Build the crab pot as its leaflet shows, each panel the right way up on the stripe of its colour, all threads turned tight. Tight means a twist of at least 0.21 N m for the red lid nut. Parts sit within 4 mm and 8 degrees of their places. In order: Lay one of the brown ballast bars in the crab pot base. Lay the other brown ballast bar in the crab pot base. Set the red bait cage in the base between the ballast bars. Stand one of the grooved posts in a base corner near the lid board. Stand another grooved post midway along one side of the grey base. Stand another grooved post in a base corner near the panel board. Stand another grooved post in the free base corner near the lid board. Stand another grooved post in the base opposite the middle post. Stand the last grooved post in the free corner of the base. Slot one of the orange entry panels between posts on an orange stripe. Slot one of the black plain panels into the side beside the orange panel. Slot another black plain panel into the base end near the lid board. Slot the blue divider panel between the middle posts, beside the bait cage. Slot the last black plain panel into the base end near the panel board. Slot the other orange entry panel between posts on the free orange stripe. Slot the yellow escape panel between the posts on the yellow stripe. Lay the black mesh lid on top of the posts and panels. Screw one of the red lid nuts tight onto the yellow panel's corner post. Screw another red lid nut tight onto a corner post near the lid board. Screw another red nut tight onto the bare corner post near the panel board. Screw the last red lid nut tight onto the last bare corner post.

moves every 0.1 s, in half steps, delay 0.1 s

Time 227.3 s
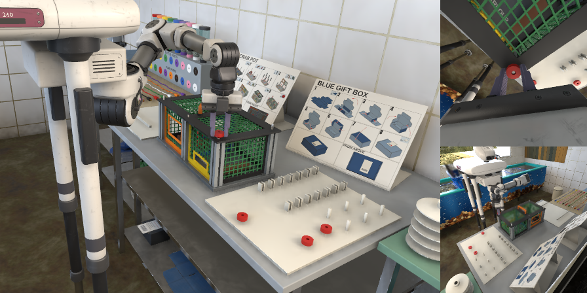C524 R505604510500600501599500485028e454551583

R500500500500622500500
R500500500500622502500e521536506
R500500500500622502500e510514501
R500500500500622500500e502508502
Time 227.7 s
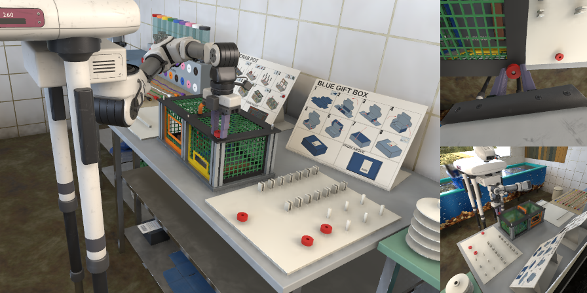C524 R505604510500600500551500414028e458560585

R500500500500624500500e498498500
R500498500500624502500e504502500
R500498500500622500500e504506500
R500498500500622500500e500500500
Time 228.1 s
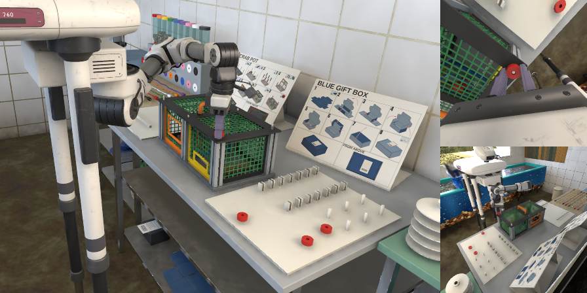C524 R505604510500600501455501410027e458561585

R500498500500622500500e498494498
R500498500500622502500e502500500
R500498500500622502500e500496500
R500498500500622500500e498494498
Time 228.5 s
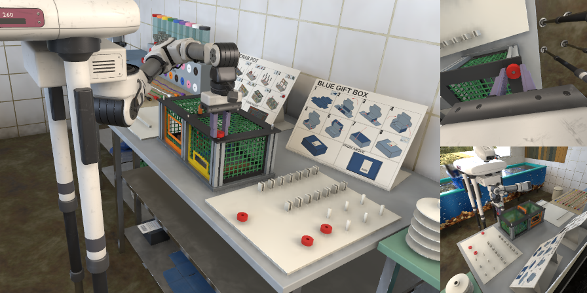C524 R505604510500600501403500478027e458561585

R500498500500622502500e500498500
R500498500500624502500e500498500
R500498500500624502500e502502502
R500498500500622500500e506508499
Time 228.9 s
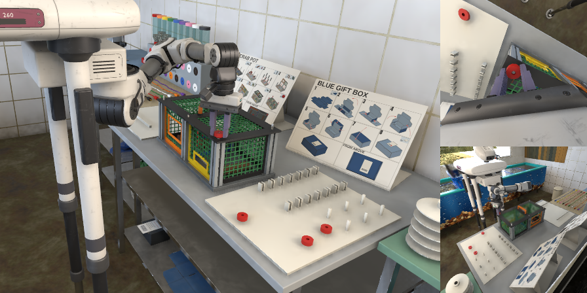C524 R505604510500600500415500553027e458561585

R500498500500622500500e500500500
R500498500500622502500e498490498
R500498500500622502500e502496498
R500498500500622500500e500500500
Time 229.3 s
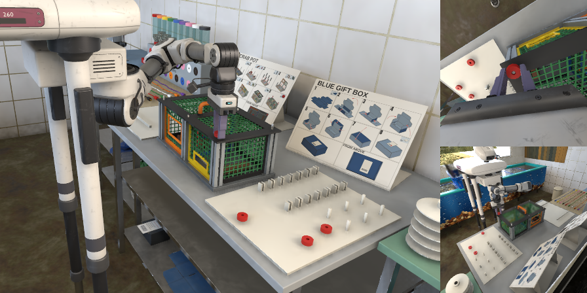C524 R505604510500600500487500599027e458561585

R500498500500624500500e510520503
R500498500500616500510
R500498500500574500507
R500498500500528500500
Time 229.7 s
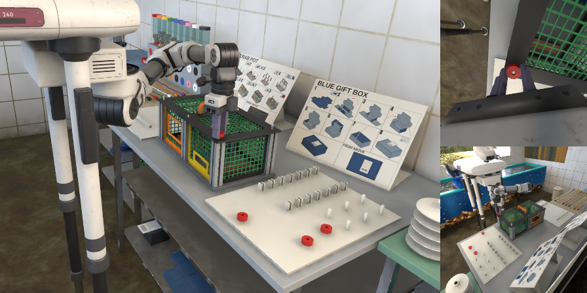C524 R505604510500600500565500576027e461567586

hold
hold
hold
R500500500500492500500
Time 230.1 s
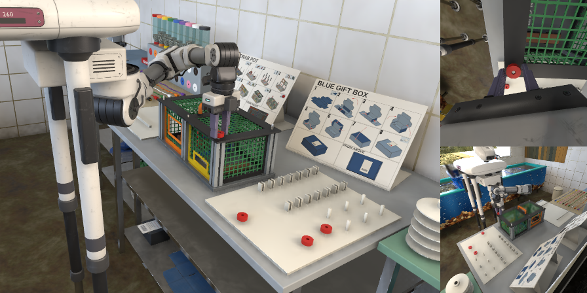C524 R505604510500600500568500573034e462567586

R500500500500450500500
R500500500500404500500e472446497
R500500500500382500500
R500500500500378500500
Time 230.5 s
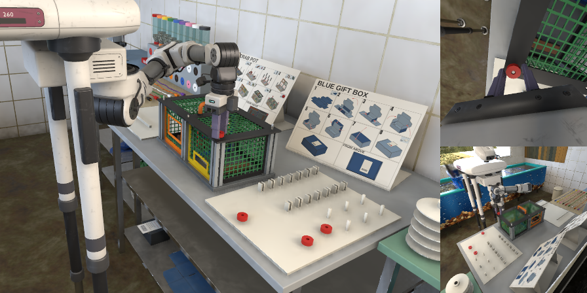C524 R505604510500600501529500596034e457558585

R500500500500376498500e464430484
R500500500500376498500e477456488
R498500500500376500500e494492499
R500500500498376500500e500506502
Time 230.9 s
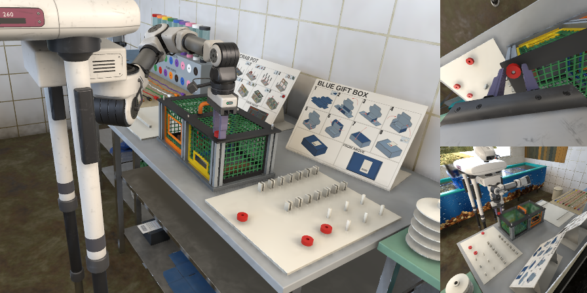C524 R505604510500600501444499583034e453549583

R500500500500376500500e498496498
R500500498500376500500e500500500
R500500500500376500500e500500500
R500500500500378498500e500504502
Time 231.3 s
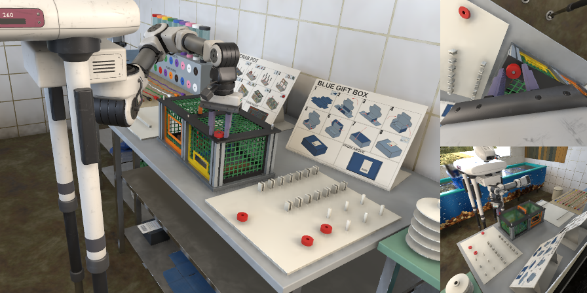C524 R505604510500600500400500507034e453549583

R500500500500378500500e500500500
R500500500500376500500e504504500
R500500500500376500500e502500498
R500500500500376498500e496496498
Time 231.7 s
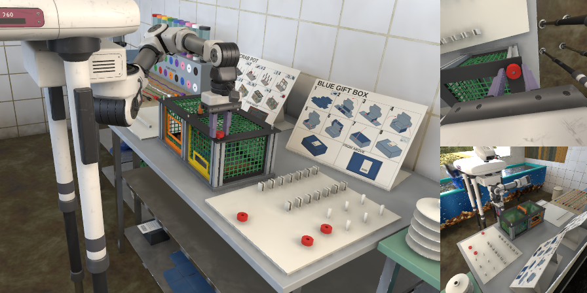C524 R505604510500600500432500427034e453550583

R500500500500376500500e498498500
R500500500500376500500e506508501
R500500500500376500500e504506502
R500500500502376500500e498494498
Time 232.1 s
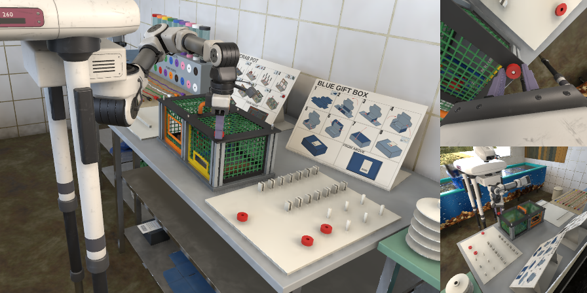C524 R505604510500600500515500401034e453550583

R500500500502376500500e500496498
R500500500500376500500e500502500
R500500500500378498500e496496500
R500500500500376500500e498494498
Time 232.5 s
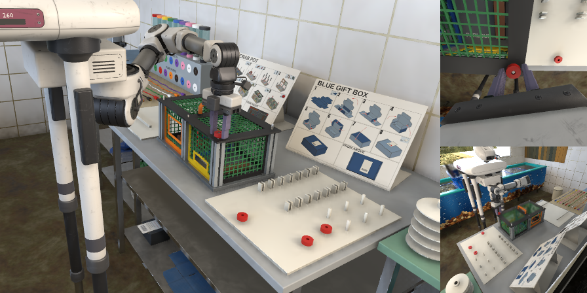C524 R505604510500600500587500450034e452549583

R500500500500376500500e489474491
R500500500500384500486
R500500500500426500500
R500500500500472500500
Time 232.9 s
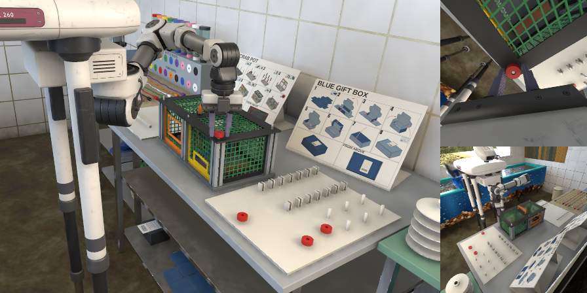C524 R505604510500600500595500531034e449542580

hold
hold
hold
R500502500500550500500
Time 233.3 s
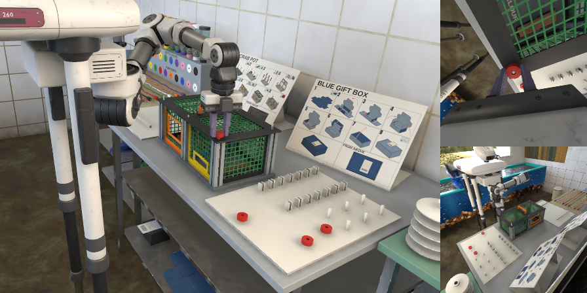C524 R505604510500600500593500536028e449541580

R500502500500600500500e529562523
R500502500500622500500
R500502500500624500500e536576520
R500502500500624500500
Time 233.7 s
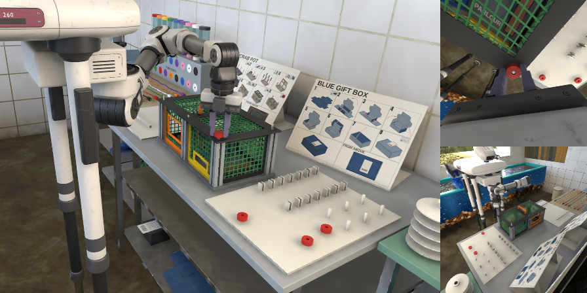C524 R505604510500600501591500459028e455555584

R500502500500624502500e521542508
R500502500500624502500e513526505
R500500500500624502500e508512501
R500500500500624502500e500498500
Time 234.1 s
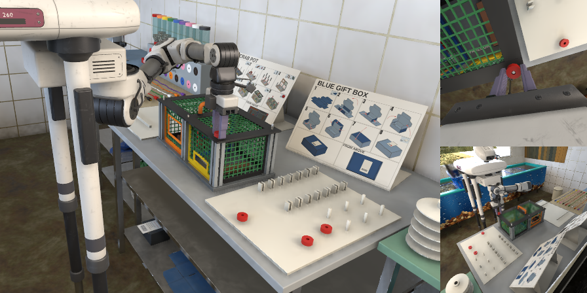C524 R505604510500600500525500403028e459562585

R500500500500624502500e498494500
R500500500500624500500e500500500
R500500500500624500500e498496500
R500500500500624500500e498494498
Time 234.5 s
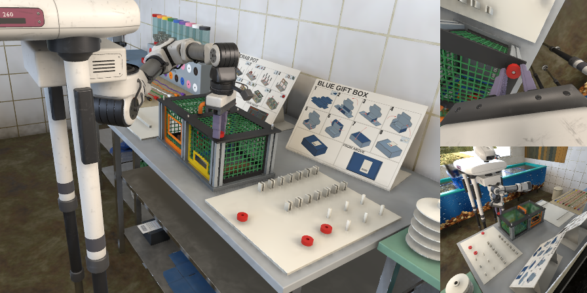C524 R505604510500600500440500420028e458561585

R500500500500624500500e500502500
R500500500500624502500e500498500
R500500500500624502500e500494498
R500500500500624500500e504506500
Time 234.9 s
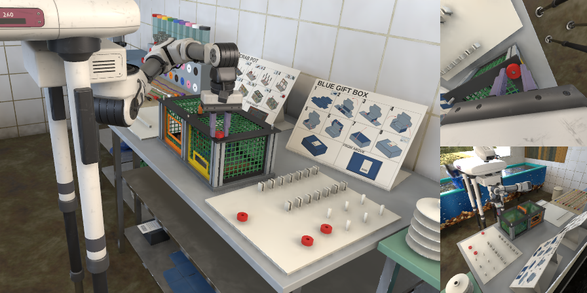C524 R505604510500600500400500497028e458560585

R500500500500624500500e504506500
R500500500500624502500e502500500
R500500500500624502500e502500500
R500500500500624502500e500498500
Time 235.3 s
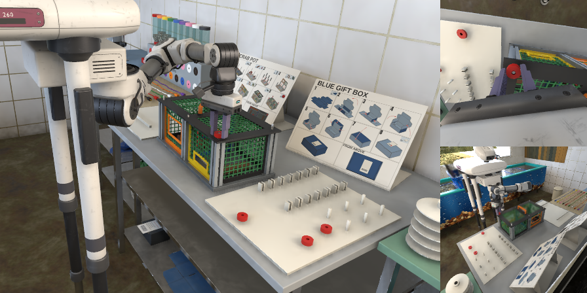C524 R505604510500600500435500576028e458561585

R500500500500624502500e500492498
R500500500500624502500e502498500
R500500500500624500500e502498498
R500500500500624500500
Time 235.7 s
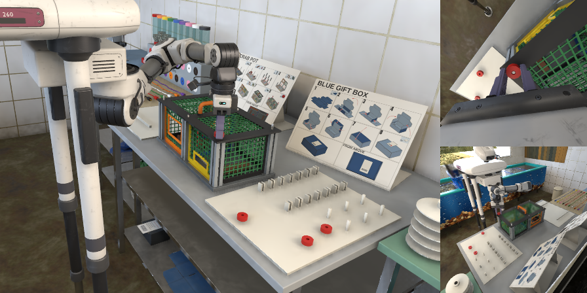C524 R505604510500600500519500598028e458561585

R500500500500616500510e522542502
R500500500500574500506
R500500500500528500500
hold
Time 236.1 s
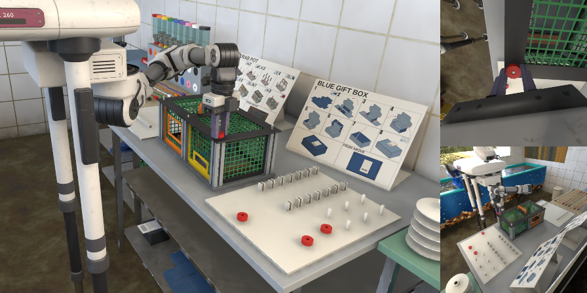C524 R505604510500600500568500573029e461567586

hold
R500500500500500500500
R500500500500492500500
R500500500500450500500
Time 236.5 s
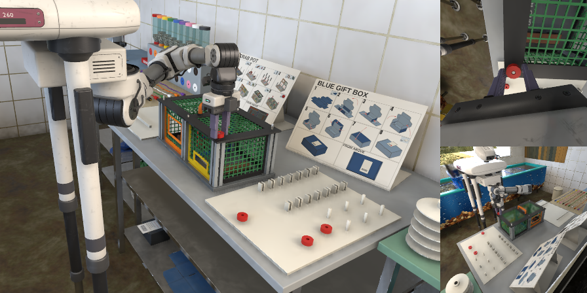C524 R505604510500600500567500574034e461567586

R500500500500404500500
R500498500502382500500
R500498500500378500500e464428488
R500500500500376498500
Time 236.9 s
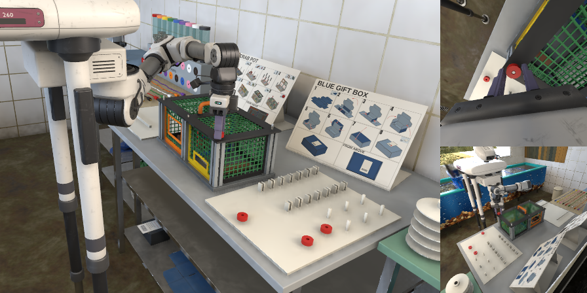C524 R505604510500600501496499600034e456555584

R500500500500376498500e477458490
R500500500500376500500e494488497
R500502500500376500500e502504502
R500500500500378500500e500502502
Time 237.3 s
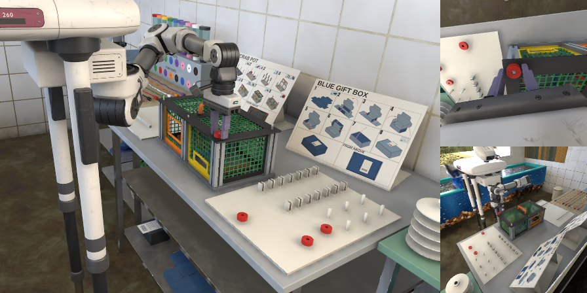C524 R505604510500600501419499559034e453549583

R500500500500378498500e500504502
R500500500500376498500e498502502
R500500500500376500500e496496500
R500500500500376500500e498498500
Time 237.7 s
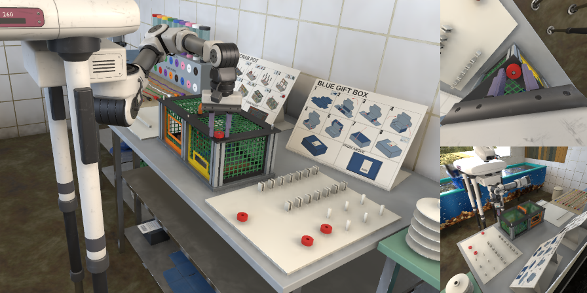C524 R505604510500600501407500463034e453549583

R500500500500376500500e500502500
R500500500500376500500e502506502
R500500500500376500500e500500500
R500500500500376498500e498502502
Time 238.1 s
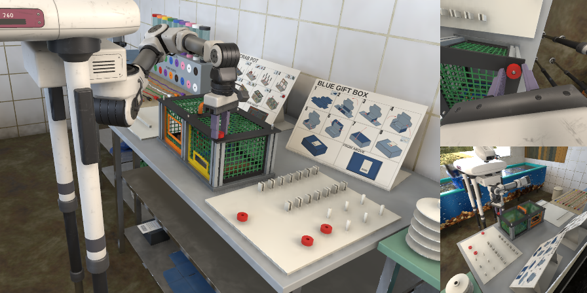C524 R505604510500600500471500404034e453550583

R500500500500376498500e500502500
R500500500500378500500e498496498
R500502500500378500500e500494496
R500500500500376500500e502500500
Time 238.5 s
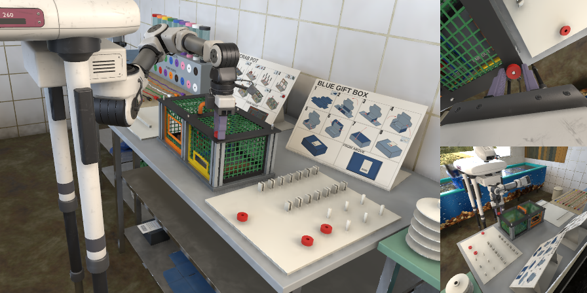C524 R505604510500600500546500411034e452549583

R500500500500376500500e506508501
R500500500500376500500e500496498
R500500500500376500500e496494498
R498500500502376500500e489476493
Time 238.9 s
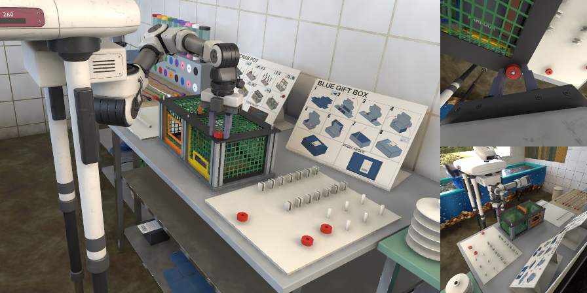C524 R505604510500600500598500481034e452549583

R500500500500384500486
R500500500500426500500
R500500500500472500500
hold
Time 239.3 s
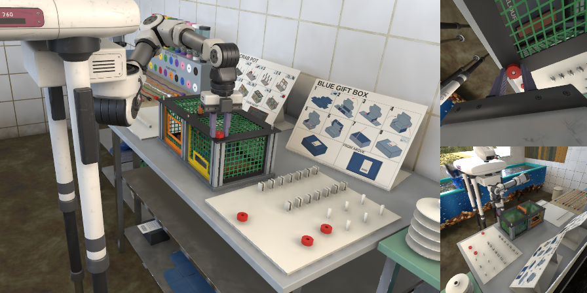C524 R505604510500600500593500536029e449542580

hold
hold
R500500500500546500500
R500500500500592500500e526558521
R500500500500614500500
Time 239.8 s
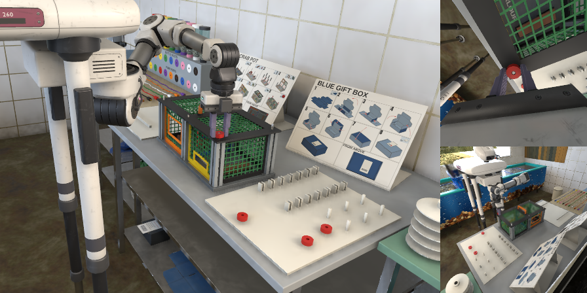C524 R505604510500600501599500515029e452547582

R500500498500616500500
R500500498500614502500e536568514
R500500498500614502500e525544507
R500500500500616502500e514524502
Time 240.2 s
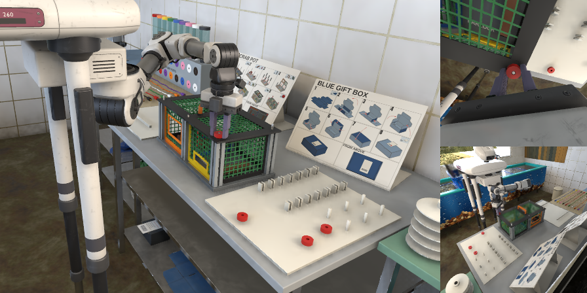C524 R505604510500600501571500429029e458560585

R500500500500616502500e502504502
R500500500500614502500e502504502
R500500500500614500500e502500498
R500500500500616500500e500500500
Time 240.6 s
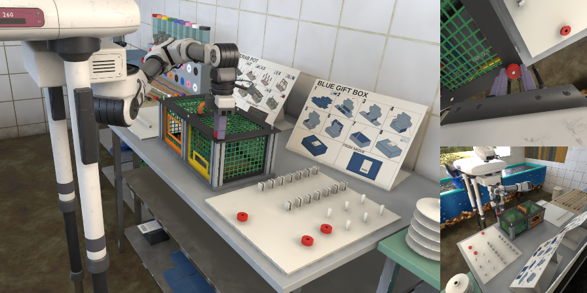C524 R505604510500600500506500400029e458561585

R500500500500616500500e498498500
R500500500500614502500e500494498
R500500500500614502500e500494498
R500500500500616500500e502504500
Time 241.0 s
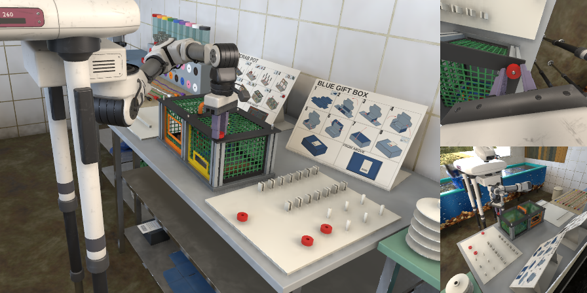C524 R505604510500600501430500429029e458560585

R500500500500616500500e500502500
R500500500500614502500e504506502
R500500500500614502500e502500500
R500500500500616502500e500498500
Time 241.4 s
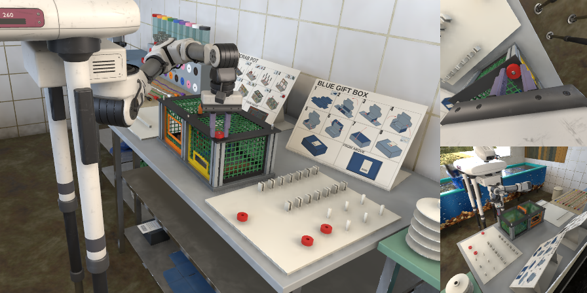C524 R505604510500600501400500504029e458561585

R500500500500616502500e500498500
R500500500500614502500e500496500
R500500500500614502500e500494498
R500500500500616502500e504504500
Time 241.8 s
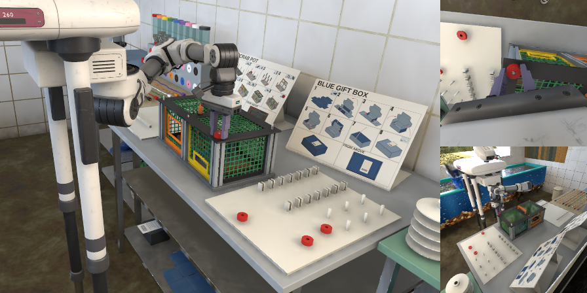C524 R505604510500600500436500576029e458561585

R500500500500616502500e502500500
R500500500500616500500e502502500
R500500500500614500500e502502500
R500500500500614500500e514524501
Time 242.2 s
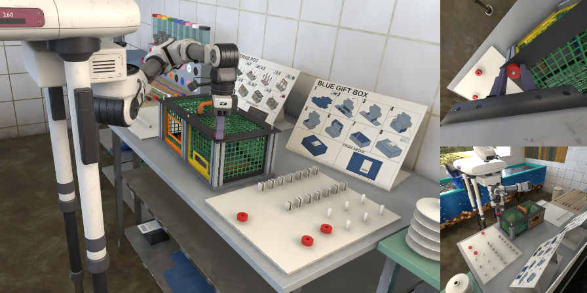C524 R505604510500600500514500599029e458562585

R500500500500608500510
R500500500500570500506
hold
R500500500500504500500
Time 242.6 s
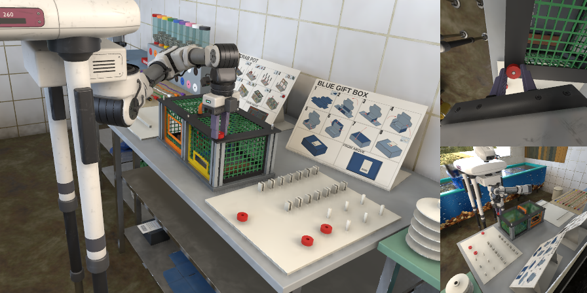C524 R505604510500600500568500573029e462568586

hold
hold
R500500500500492500500
R500500500500454500500
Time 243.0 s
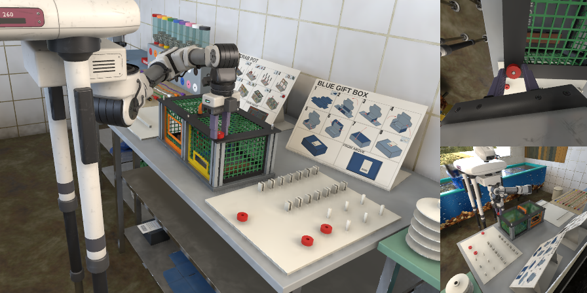C524 R505604510500600500569500573035e462568586

R500500500500414500500e474448497
R500498500500392500500
R500498500500388500500
R500500500500388500500
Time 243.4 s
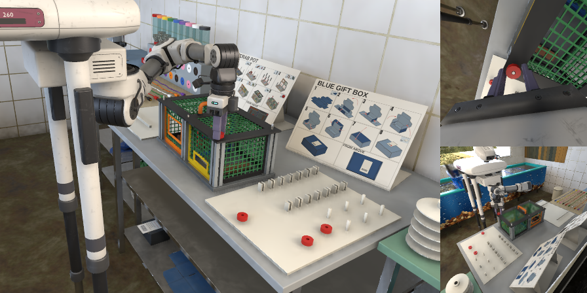C524 R505604510500600500514500599035e456557585

R500500500500388498500e479456488
R500500500500388498500e485474494
R500500500500386500500e498494498
R500500500500386500500e504506502
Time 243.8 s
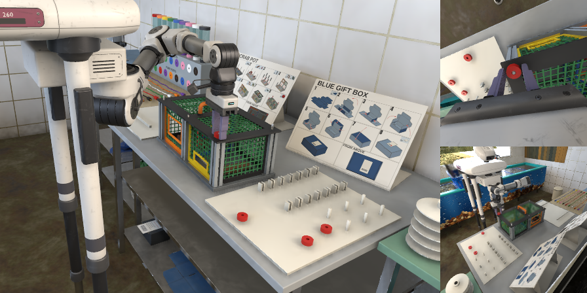C524 R505604510500600501437500578035e453550583

R500500500500388500500e500498500
R500500500500388500500e500500500
R500500500500388500500e496494498
R500500500500388498500e498498498
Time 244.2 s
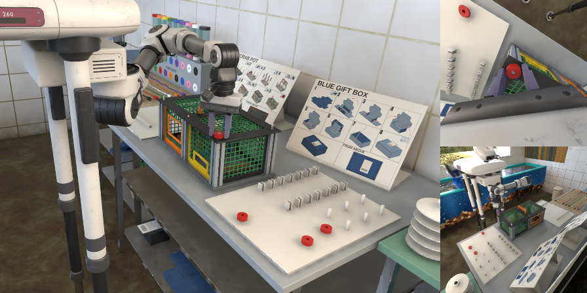C524 R505604510500600501400500507035e453550583

R500500500500388498500e502506502
R500500500500388500500e500500500
R500500500500388500500e500496498
R500500500500386500500e502506502
